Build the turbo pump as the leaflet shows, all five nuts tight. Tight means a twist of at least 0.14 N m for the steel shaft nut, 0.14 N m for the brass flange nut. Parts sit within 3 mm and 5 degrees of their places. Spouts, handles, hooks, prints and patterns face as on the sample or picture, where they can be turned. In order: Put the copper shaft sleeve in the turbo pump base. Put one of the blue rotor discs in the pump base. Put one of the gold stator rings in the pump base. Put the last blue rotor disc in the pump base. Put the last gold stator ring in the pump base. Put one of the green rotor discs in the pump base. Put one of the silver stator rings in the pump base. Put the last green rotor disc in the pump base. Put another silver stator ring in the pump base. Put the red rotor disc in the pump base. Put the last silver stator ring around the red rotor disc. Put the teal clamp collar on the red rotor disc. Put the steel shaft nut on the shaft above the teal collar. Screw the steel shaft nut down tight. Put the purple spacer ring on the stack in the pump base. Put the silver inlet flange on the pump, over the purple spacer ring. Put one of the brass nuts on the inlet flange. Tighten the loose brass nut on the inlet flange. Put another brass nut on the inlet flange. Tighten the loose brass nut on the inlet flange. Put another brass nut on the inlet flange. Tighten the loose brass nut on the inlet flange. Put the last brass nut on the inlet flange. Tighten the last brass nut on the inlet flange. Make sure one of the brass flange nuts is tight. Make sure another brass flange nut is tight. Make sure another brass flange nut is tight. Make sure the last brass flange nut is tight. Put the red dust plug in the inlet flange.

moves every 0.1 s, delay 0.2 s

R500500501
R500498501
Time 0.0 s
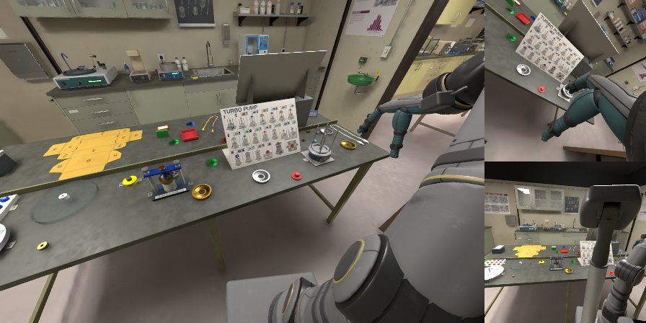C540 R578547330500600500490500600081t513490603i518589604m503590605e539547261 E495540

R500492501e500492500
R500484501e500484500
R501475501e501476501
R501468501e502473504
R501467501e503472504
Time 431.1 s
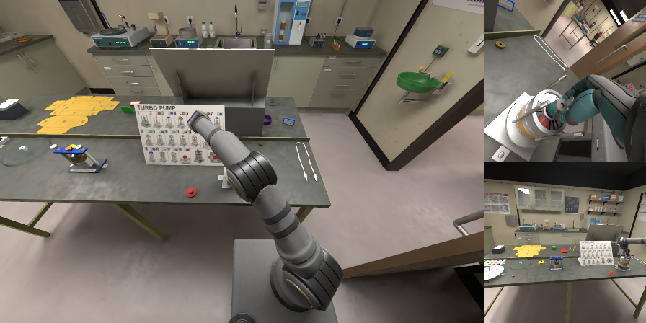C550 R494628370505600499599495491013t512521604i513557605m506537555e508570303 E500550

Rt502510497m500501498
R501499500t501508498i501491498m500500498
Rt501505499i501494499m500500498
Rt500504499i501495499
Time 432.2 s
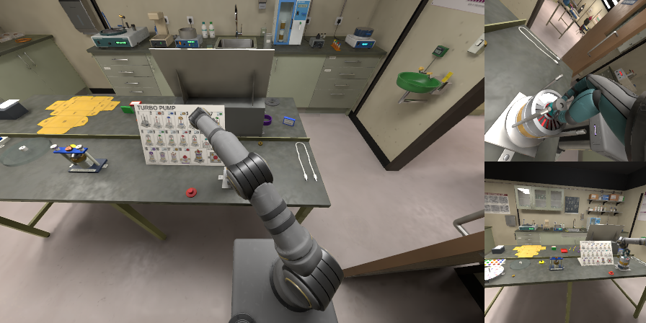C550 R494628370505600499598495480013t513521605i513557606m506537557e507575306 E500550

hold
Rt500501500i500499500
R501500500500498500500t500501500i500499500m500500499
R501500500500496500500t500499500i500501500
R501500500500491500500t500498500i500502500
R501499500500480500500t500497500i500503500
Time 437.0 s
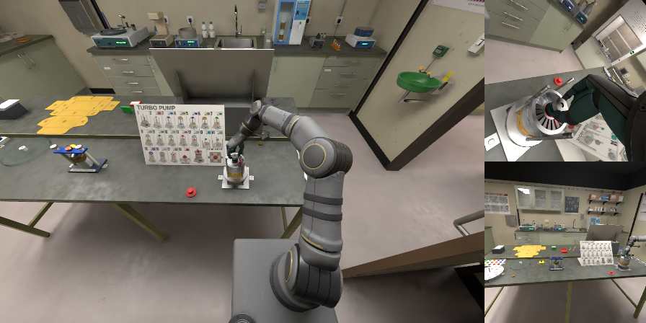C550 R494628370496600499405496468011t512522604i513556605m505536559e549568314 E500550

R501500499501570500500t502512497i501491498
R502500499500563500500t502509498i501494498m500500497
R502500500500555500500t502506499i501495499
R501500500500548500500t502504499i501497499m500501499
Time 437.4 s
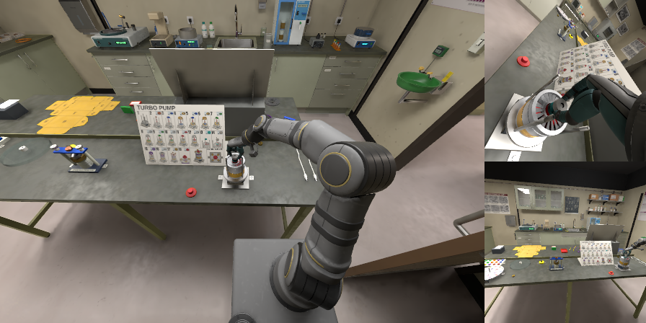C550 R494628370496600502412495547011t512522604i513556605m505536556e549552295 E500550

R500500500501543499500t501502500m500501501
R500500500501540500500i500497500m500500502
R499499500501538500500t501504499i501493499m500500502
R500499500500539501500t501509498i501489498m500500501e475500490
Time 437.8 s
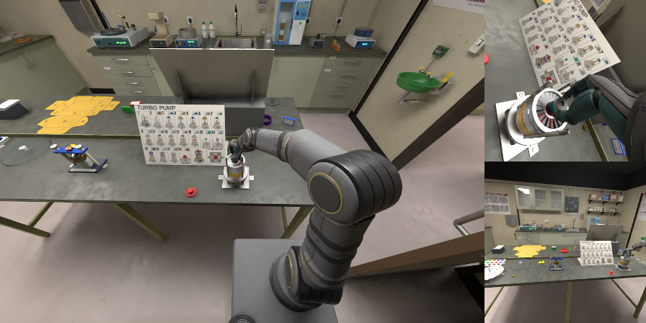C550 R495628370499600504450496587012t513523604i513558605m505537555e540547283 E500550

R500499501500546500500t501508498m500500499
R500499501500555500500t501504499i500493498m500500498
R501499502501563499500t501502500i500495499
R501499502502568498500t501501500i500496499m500500501
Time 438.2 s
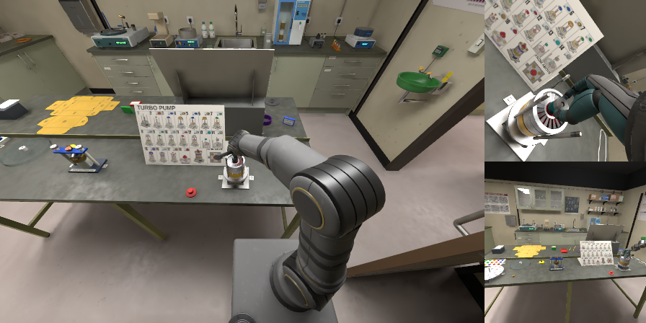C550 R494628369499600503494497600011t512524604i513558606m505537556e532547279 E500550

R501499502501571498500i500497500
R500499501501572499500i500499500m500500503
R500500501500573499500t502503500
R500500500500572500500m500500503
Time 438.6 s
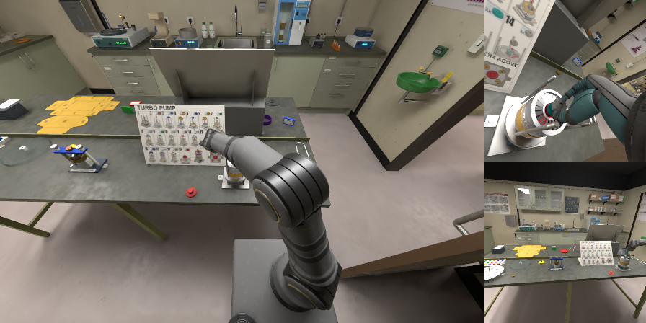C550 R495628370503600504564495576013t512521605i513556605m506537556e520551284 E500550

R500501500499566500500t501503500
R501501500499558500500t501503499m500500502
R501501500499541500500t501502499i500500499
R501501500499523500500m500500501
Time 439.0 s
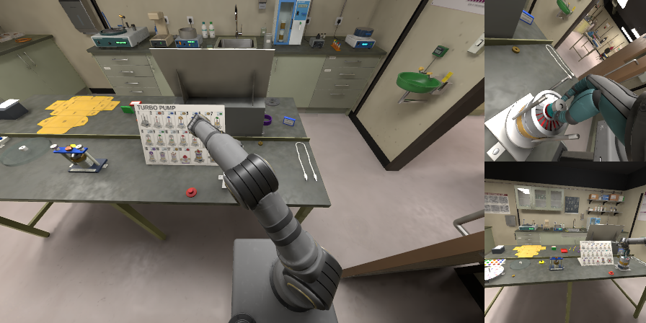C550 R495628370505600501600495508013t512521605i513557605m506537559e507565297 E500550

R501501499m500500501
Rt502504500i501497500
Rt502509499i501492499
Rt502514497i502487497m500500497
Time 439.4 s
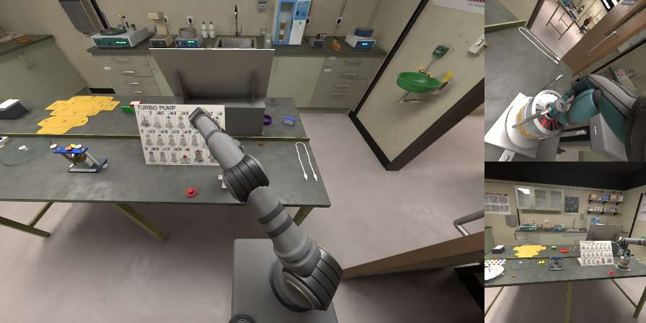C550 R494628370506600499598494480014t512521604i513557605m506537560e504575305 E500550

Rt502514496
Rt502510497i501491498
R502501501t501507498i500494498m500500497
Rt501505499i500496499
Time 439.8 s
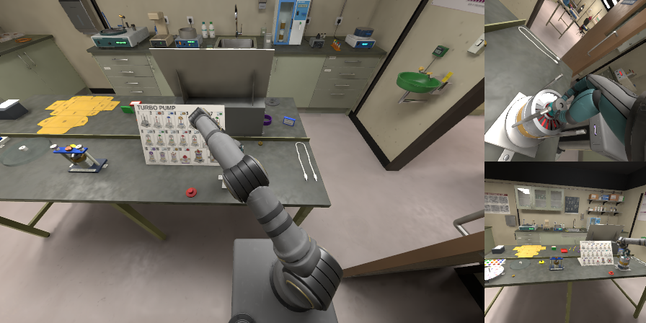C550 R494628370505600499598494480011t512522604i514556605m506537557e504575305 E500550

Rt501504499i500498499
hold
Rt501505499i500496499m500500501
Rt502509498i501492498
Rt502514497i501487497m500501499
Rt501510498i501492498m500500499
R501500500500499500500t500502500i500499500
R501501500500498500500t500499500i500502500m500499501
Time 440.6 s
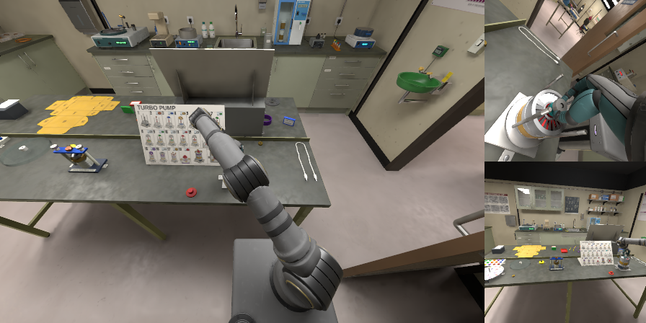C550 R495628370505600499598495480012t512522604i513555605m506537555e504575305 E500550

R501501500500495500500t500498500i500502500m500500501
R501501500500489500500t500498500i500503500
R501500500500477500500t500498500i500503500
R501499500500463501500i500501500
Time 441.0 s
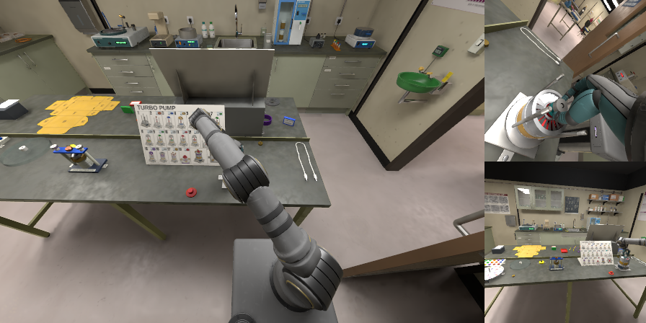C550 R495628370506600499598494483015t511520605i513558605m506537556e504575304 E500550

R501499500500448501500t500498500i500501500m500500502
R501499499500438500500t501498500i500501500m500500504
R501499499500431500500m500500505
R501499498500429500500
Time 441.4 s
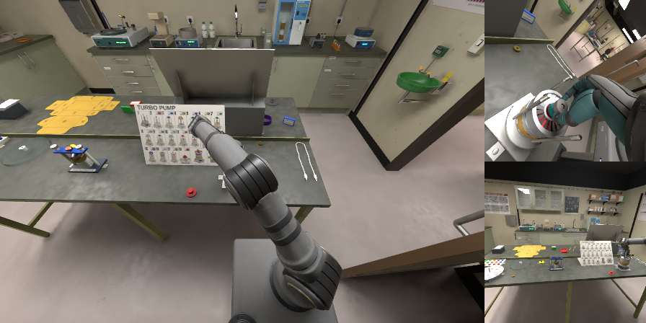C550 R495628370505600501597495526018t511518605i513560605m506537557e507566297 E500550

R501500499500428500500i500501501
R500501498500430500500
R500501499500436500500i500501500m500500501
R501501499499443501500
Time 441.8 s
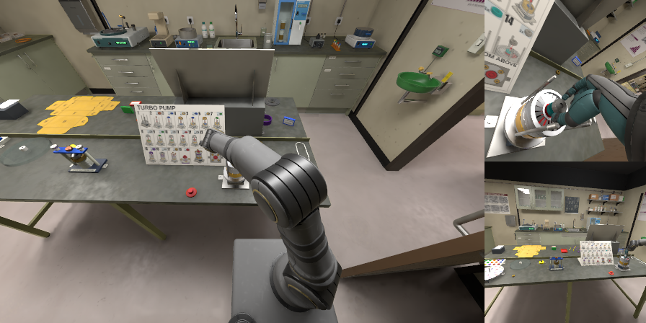C550 R495628370503600504548495588020t512517604i513561605m506537561e519552284 E500550

R501500500500449501500
R502499501500456501500
R502498502501461501500e524499508
R502499502501464500500
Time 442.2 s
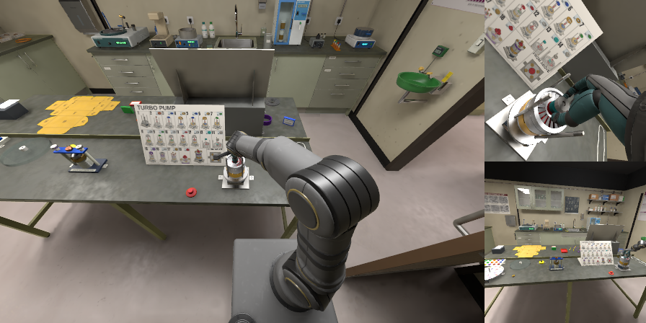C550 R494629369500600504484496599020t512517604i513562605m506537562e531547280 E500550

R502499502500462500500
R501499502500456501500
R500498502500451501500
R499498502500445502500
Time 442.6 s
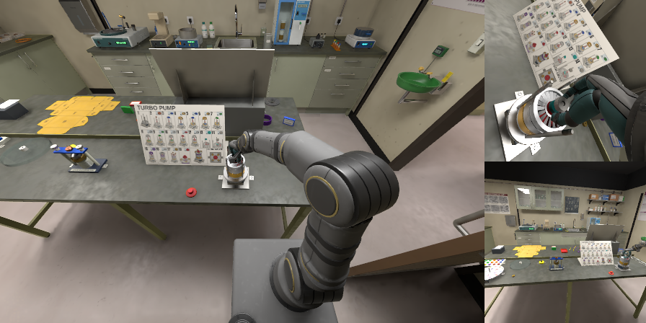C550 R495629369499600504445496584020t512517604i513562605m506537562e538547282 E500550

R499498502500438502500
R500499501500432502500
R502500501500429501500
R503501501500428501500
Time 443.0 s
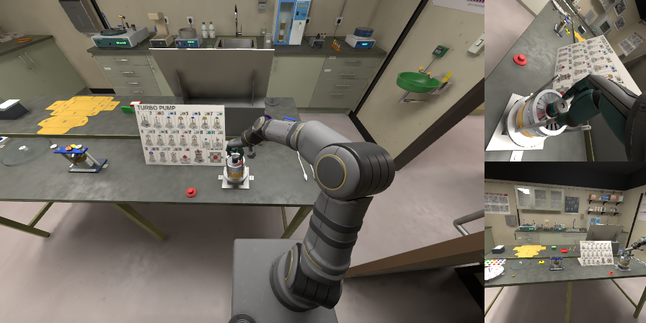C550 R494628370496600502406496535020t512517604i513562605m506537562e547551293 E500550

R502501501500428500500
R502502501499433500500
R502501500499442499500
R501501499499458499500
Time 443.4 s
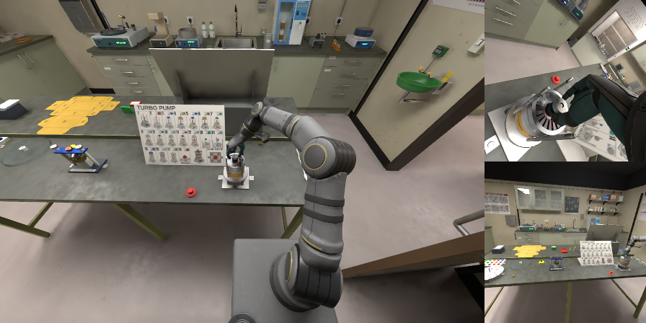C550 R494628370495600499411495455020t512517604i513562605m506537562e549566312 E500550

R501500499500476499500
hold
hold
hold
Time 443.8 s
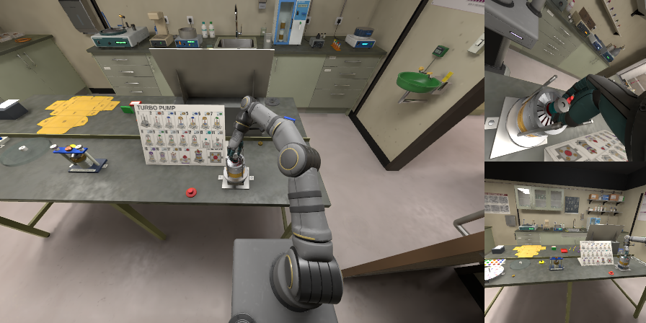C550 R495629370496600496440494420020t512517604i513562605m506537562e540580322 E500550

hold
hold
R500499500
R499498500
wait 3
